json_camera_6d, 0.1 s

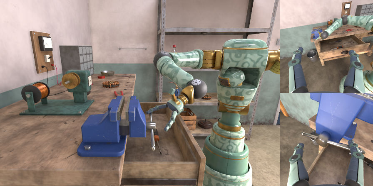R 54 83 512, -80 56 -22, -50 -42 76, 83, tips 0 -50 96, 0 46 98. L 524 -127 496, -97 16 18, 17 -9 98, 83, tips 0 50 96, 0 -49 97. Camera 1162, 0 -96 -27
{"right": {"position": [0.054, 0.083, 0.512], "rotation": [-0.331, -0.716, -0.615, -0.501, -0.419, 0.757], "gripper": 0.083, "thumb": [0.000, -0.050, 0.096], "index": [0.000, 0.046, 0.098]}, "left": {"position": [0.524, -0.127, 0.496], "rotation": [-0.175, -0.982, -0.065, 0.167, -0.095, 0.981], "gripper": 0.083, "thumb": [0.000, 0.050, 0.096], "index": [0.000, -0.049, 0.097]}}

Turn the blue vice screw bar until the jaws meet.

{"right": {"position": [0.053, 0.137, 0.524], "rotation": [-0.337, -0.712, -0.616, -0.500, -0.419, 0.758], "gripper": 0.083, "thumb": [0.000, -0.049, 0.096], "index": [0.000, 0.059, 0.092]}, "left": {"position": [0.523, -0.127, 0.496], "rotation": [-0.175, -0.982, -0.065, 0.166, -0.094, 0.982], "gripper": 0.083, "thumb": [0.000, 0.050, 0.096], "index": [0.000, -0.049, 0.097]}}
